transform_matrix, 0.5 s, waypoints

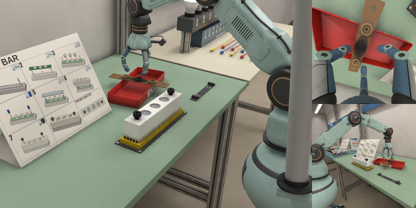R 580 -178 96, 0 0 -100, 3 100 0, 72, tips 0 -44 146, 38 22 147, -38 22 146. Base. Camera -145 1024 647, 42 -79 -45, -87 -49 5
matrix: -0.999 0.032 -0.004 0.580 0.032 0.999 -0.001 -0.178 0.004 -0.001 -1.000 0.096; gripper: 0.072; thumb: 0.000 -0.044 0.146; index: 0.038 0.022 0.147; middle: -0.038 0.022 0.146
base: 0.000 0.000 0.000

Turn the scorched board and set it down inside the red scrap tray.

matrix: -0.987 -0.164 0.003 0.582 -0.164 0.987 -0.004 -0.179 -0.003 -0.005 -1.000 0.091
